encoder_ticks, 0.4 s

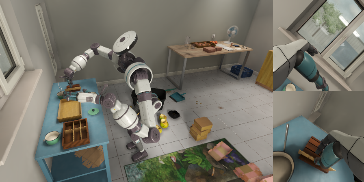R joints 130 68 -123 104 -120 92 -48, 652 -557 85, 0 0 -100, -3 -100 0, 13, tips 22 42 153, 30 75 154, 6 75 154. L joints 32 44 26 138 67 -46 78, 599 297 475, 47 -88 -10, -87 -44 -24, 119, tips 21 14 152, 30 -130 154, 6 -130 154. Torso joints 426. Base. Camera 577 1345 1078, -33 -79 -52, -92 38 1
3533,2827,651,3237,685,3098,1501,13,22,42,153,30,75,154,6,75,154,2407,2552,2340,3616,2805,1519,2935,119,21,14,152,30,-130,154,6,-130,154,426,0,0,2048

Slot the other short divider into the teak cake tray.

3505,2822,648,3230,673,3076,1517,13,22,41,153,30,75,154,6,75,154,2407,2552,2340,3616,2805,1519,2935,119,21,14,152,30,-130,154,6,-130,154,426,0,0,2048
